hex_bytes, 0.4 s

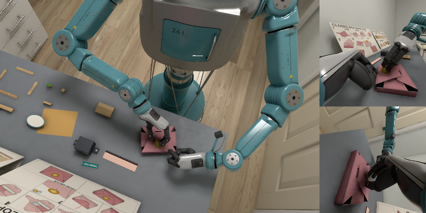R 32 864 237, -3 84 -54, 91 -19 -36, 21, tips 15 29 125, 24 64 125, 6 64 125. L 84 865 192, -58 68 46, 79 35 50, 0, tips 21 -44 80, 18 -47 124, 6 -43 75. Base. Camera 1733, 5 92 40, 100 -5 0

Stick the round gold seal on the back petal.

80780380A800800800C80800800800800800800800800800800800800800800800FFF800800800800800800800800800800800800
